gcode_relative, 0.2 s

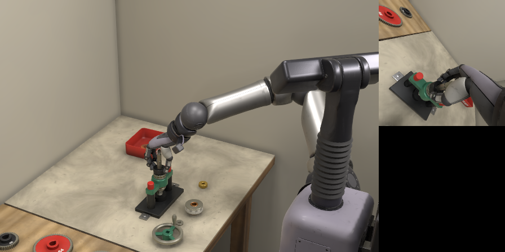R 540 -177 964, 0 0 -100, 100 0 0, 28, tips 13 19 104, 17 59 105, 3 60 105, -10 53 102. Base. Camera -151 1012 1848, 40 -78 -48, -89 -46 1

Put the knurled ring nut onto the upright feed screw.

G91 G1 X-0.4 Y-0.7 Z-0.3 A0.0 B0.0 C0.0 S26.2
M100 (thumb) 0.2 -14.5 3.1
M100 (index) 0.3 8.3 2.0
M100 (middle) 0.0 6.6 1.8
